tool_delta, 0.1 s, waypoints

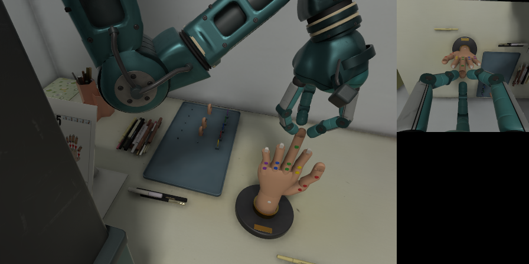R 188 270 322, 0 100 1, -72 -1 69, 19, tips 0 -17 151, 15 9 151, -16 9 152. Base. Camera 553, 2 67 74, 100 -3 0

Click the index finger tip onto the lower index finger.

R494517484501499489503t500498501i501501501m500500500 B499500500
